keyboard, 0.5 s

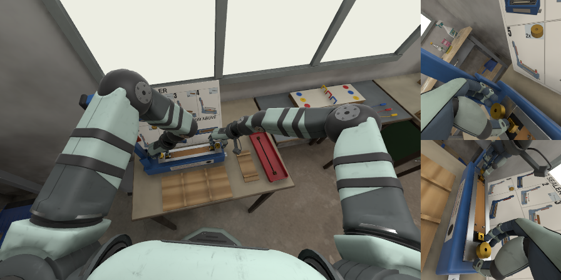R 33 651 394, 0 100 0, -92 0 39, 32, tips 13 17 104, 20 62 106, 5 62 105, -9 34 54. L -214 650 345, 0 100 0, 100 0 9, 33, tips 13 -17 104, 20 -62 105, 5 -62 105, -8 -33 54. Base. Head 4 57. Camera 757, 0 84 54, 100 0 0

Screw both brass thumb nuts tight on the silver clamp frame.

R> d1 f2 w1 q53 x15 thumb 0 11 0 index 0 -7 -1 middle 0 -6 0 L> a1 f1 w1 q53 x17 thumb 0 -11 0 index 0 6 0 middle 0 10 0
